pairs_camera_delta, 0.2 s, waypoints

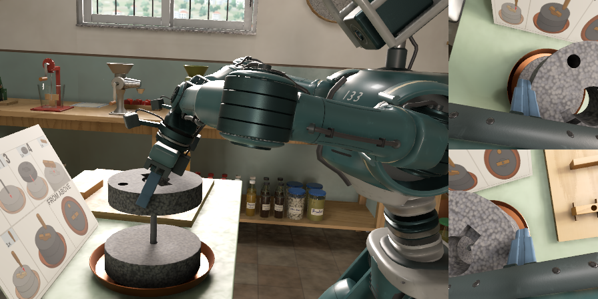R -143 48 1043, -44 86 26, 7 -25 96, 0. L -153 96 831, -45 88 17, 2 -18 98, 0. Base. Camera 473, 5 -97 -22

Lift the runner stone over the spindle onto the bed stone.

R: position x=+4 y=-9 z=-21 rotation rx=-2.4 ry=-2.4 rz=+0.9 grip=+1 | L: position x=+5 y=-17 z=+16 rotation rx=+2.6 ry=+1.0 rz=+1.3 grip=+1 | base forward=+0 left=+8 turn_left=+0.1
